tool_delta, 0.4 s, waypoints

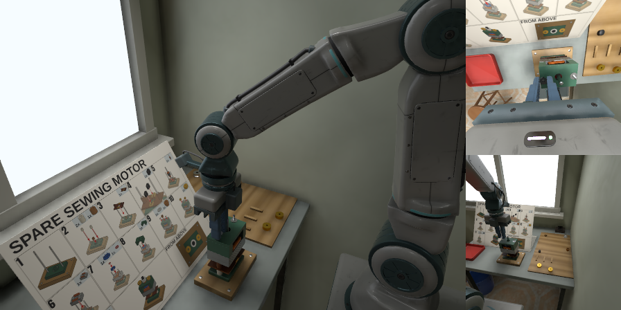R -23 464 509, 0 100 0, 46 0 89, 15. Base. Camera 626, 1 48 87, 100 -1 0

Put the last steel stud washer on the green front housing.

R500500505500500500485 B500500500
